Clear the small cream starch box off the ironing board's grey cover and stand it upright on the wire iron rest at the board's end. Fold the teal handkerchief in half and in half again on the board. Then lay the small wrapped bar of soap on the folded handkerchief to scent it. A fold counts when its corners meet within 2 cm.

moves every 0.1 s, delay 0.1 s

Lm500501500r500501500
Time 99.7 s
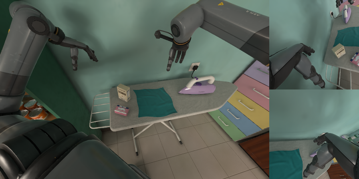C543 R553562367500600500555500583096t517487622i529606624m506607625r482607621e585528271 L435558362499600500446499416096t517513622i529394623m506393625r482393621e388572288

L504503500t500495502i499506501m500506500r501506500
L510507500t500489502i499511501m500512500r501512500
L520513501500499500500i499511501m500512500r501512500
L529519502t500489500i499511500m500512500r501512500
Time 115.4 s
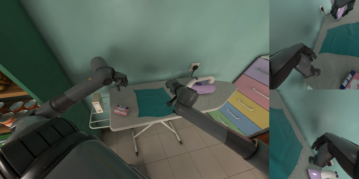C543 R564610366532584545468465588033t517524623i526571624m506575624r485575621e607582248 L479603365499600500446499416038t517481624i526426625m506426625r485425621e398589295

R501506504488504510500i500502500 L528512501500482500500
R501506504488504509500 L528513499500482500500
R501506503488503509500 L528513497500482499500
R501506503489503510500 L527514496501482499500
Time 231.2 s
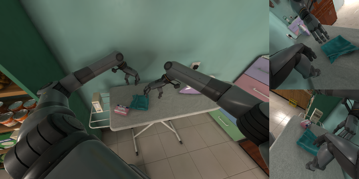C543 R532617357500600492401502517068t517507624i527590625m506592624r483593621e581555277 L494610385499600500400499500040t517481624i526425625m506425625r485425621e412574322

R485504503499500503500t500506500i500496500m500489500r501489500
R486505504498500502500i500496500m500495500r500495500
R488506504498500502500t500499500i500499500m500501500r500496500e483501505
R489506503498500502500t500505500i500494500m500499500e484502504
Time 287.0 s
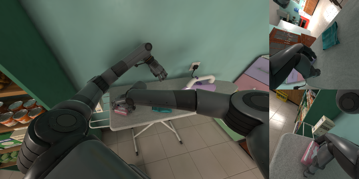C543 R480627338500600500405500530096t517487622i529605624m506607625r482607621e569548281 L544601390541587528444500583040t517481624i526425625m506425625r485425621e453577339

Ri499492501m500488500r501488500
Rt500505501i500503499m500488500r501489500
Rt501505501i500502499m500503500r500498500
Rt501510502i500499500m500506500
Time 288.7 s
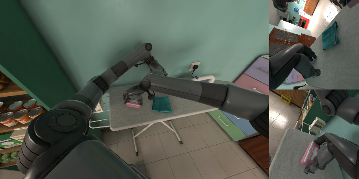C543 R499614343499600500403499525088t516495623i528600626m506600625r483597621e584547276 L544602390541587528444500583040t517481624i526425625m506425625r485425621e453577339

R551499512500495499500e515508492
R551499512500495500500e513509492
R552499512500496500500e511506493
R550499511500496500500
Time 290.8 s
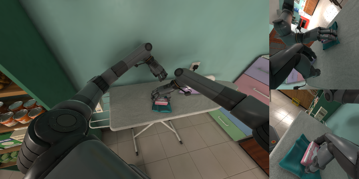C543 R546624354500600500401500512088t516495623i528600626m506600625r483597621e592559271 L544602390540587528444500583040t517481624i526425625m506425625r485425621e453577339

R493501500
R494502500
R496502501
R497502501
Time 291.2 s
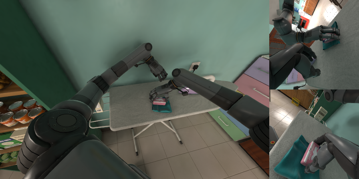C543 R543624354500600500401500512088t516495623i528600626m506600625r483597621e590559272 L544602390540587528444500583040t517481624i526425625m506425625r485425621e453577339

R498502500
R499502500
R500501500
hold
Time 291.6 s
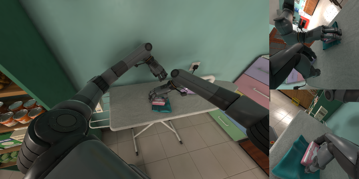C543 R542625355500600500401500512088t516495623i528600626m506600625r483597621e589560272 L544602390540587528444500583040t517481624i526425625m506425625r485425621e453577339

R500500500
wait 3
R501500500
R502500501
hold
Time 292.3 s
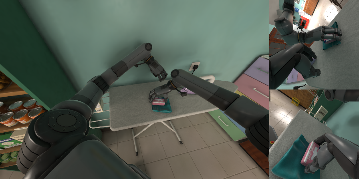C543 R543626355500600500401500512088t516495623i528600626m506600625r483597621e589560272 L544602390540587528444500583040t517481624i526425625m506425625r485425621e453577339

R501499502
Rt502511502
hold
hold
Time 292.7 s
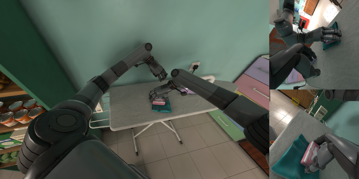C543 R543626356500600500401500512088t517495623i528600626m506600625r483597621e589560273 L544602390540587528444500583040t517481624i526425625m506425625r485425621e453577339

Rt501506501i500498500
Rt499500500i500501500
Rt500499500m500501500r500501500
Rt500499500i500502499m500502500r500502500
Rt500498500i500502499m500503500r500503500
R500498499t500498500i500503499m500504500r500504500
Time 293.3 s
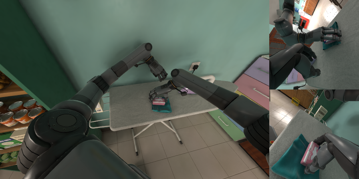C543 R543626356500600500401500512091t516493623i528600625m506601625r483598621e589560273 L544602390540587528444500583040t517481624i526425625m506425625r485425621e453577339

R500493500t500495499i501506498m500504500r499507500
R501486500t501496499i501507498
R500479499t501497499
R501474498t500499500i500503499e506484497
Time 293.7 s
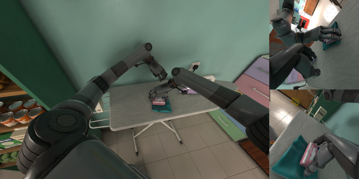C543 R543623356500600500401500512096t516488622i529603624m506605625r482605621e589559272 L544602390540587528444500583040t517481624i526425625m506425625r485425621e453577339

R504466492i500499500e513478493
R507460485t500501500i500499500
R511461477
R515464471
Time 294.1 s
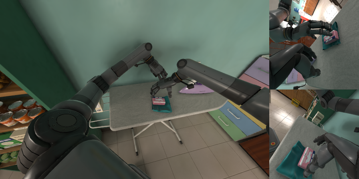C543 R544610353500600500401500512096t517487622i529605624m506606625r482606621e595550269 L544601390541587527444500583040t517481624i526425625m506425625r485425621e454577339

R516469469
R514472470e523483473
R510479477499500500500
R507486486
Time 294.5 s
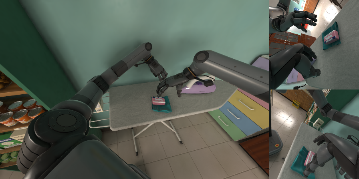C543 R551594340500600501401500512096t517488622i529605623m506606625r482606621e606543258 L544601390541587527444500583040t517481624i526425625m506425625r485425621e453577339

R503494493
hold
hold
hold
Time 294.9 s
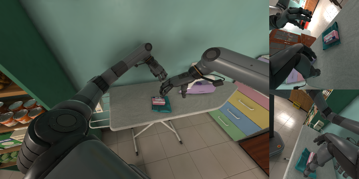C543 R553591336500600500401500512096t517488622i529605623m506606625r482606621e609542254 L544602390540587528444500583040t517481624i526425625m506425625r485425621e453577339

L506504498500501497500
L512510496500502493500
L520517495499503490500
L525521494499503487500
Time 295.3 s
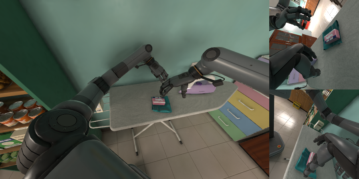C543 R553591336500600500401500512096t517488622i529605623m506606625r482606621e609542254 L546603390543586527445502583040t517481624i526425625m506425625r485425621e454579338

L528523493498504485500
L528524493498504484500
L528524493499503485500
L526522493499503486500
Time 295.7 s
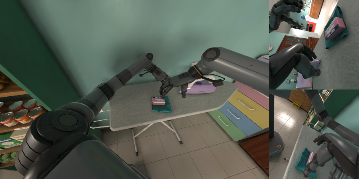C543 R553591336500600500401500512096t517488622i529605623m506606625r482606621e609542254 L559613387563574521452516586040t517481624i526425625m506425625r485425621e460587335

L521518495499503489500
L516513496499502491500
L512510497500501494500
L509508498500501495500
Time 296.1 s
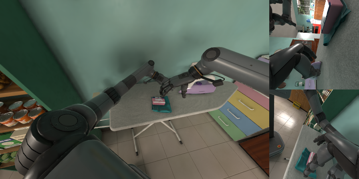C543 R553591336500600500401500512096t517488622i529605623m506606625r482606621e609542254 L569621384576563517459526588040t517481624i526425625m506425625r485425621e468591332

R500499500 L505503499
hold
hold
hold
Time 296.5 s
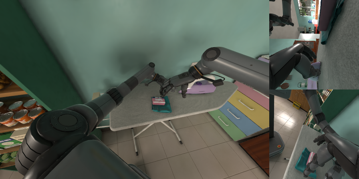C543 R553591336500600500401500512096t517488622i529605623m506606625r482606621e609542254 L572623383579559516461527588040t517481624i526425625m506425625r485425621e471592331

L498498496498503499500
L497496491495506498500
L495493485493510497500
L494492482491512497500
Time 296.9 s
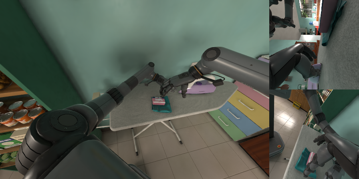C543 R553591336500600500401500512096t517488622i529605623m506606625r482606621e609542254 L571622381581558511466531589040t517481624i526425625m506425625r485425621e472591331

L495492485492510497500
L496494488494508498500
L497496490495506499500
L498496492496505499500
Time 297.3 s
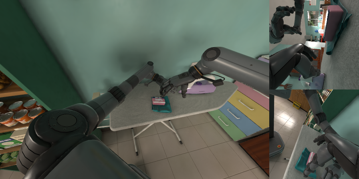C543 R553591336500600500401500512096t517488622i529605623m506606625r482606621e609542254 L569619374583555493480542589040t517481624i526425625m506425625r485425621e475589332

hold
L499499499
hold
hold
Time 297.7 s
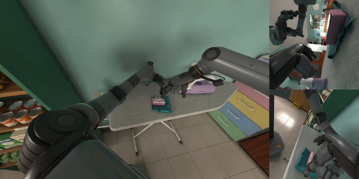C543 R553591336500600500401500512096t517488622i529605623m506606625r482606621e609542254 L568618372583554487484545588040t517481624i526425625m506425625r485425621e476588332

L498496502501499502500
L495491504502498505500
L490486506504496508500e479500505
L487483508505494510500
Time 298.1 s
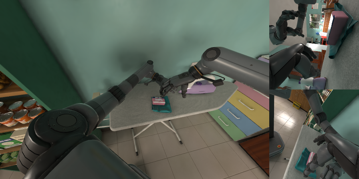C543 R553591336500600500401500512096t517488622i529605623m506606625r482606621e608542254 L567616373581557489482543588040t517481624i526425625m506425625r485425621e474589332

L484482510506493512500
L482482512507492513500
L481484513507492513500
L481487514506493513500
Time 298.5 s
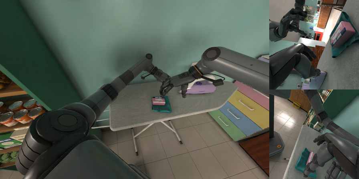C543 R553591336500600500401500512096t517488622i529605623m506606625r482606621e609542254 L561610377572569501468532589040t517481624i526425625m506425625r485425621e463587335

L480488515507493513500
L480490515507493513500
L481491514506493512500
L482491513506494511500
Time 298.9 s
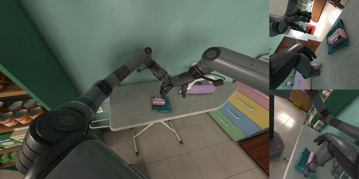C543 R553591336500600500401500512096t517488622i529605623m506606625r482606621e609542254 L552605384557581516453515587040t517481624i526425625m506425625r485425621e456582337

L486493510505495509500
L491496507503497506500
L496499504501498503500
L499500501
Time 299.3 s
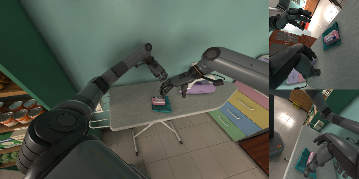C543 R553591336500600500401500512096t517488622i529605623m506606625r482606621e609542254 L544602390542587527444500583040t517481624i526425625m506425625r485425621e454578339

L500500499500500500500
hold
hold
hold
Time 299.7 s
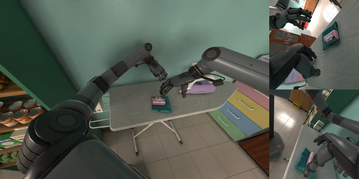C543 R553591336500600500401500512096t517488622i529605623m506606625r482606621e609541254 L544602390541587528444500583040t517481624i526425625m506425625r485425621e453578339

hold
hold
hold
hold
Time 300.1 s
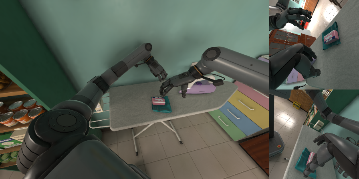C543 R553591336500600500401500512096t517488622i529605623m506606625r482606621e609541254 L544602390541587528444500583040t517481624i526425625m506425625r485425621e453578339

done
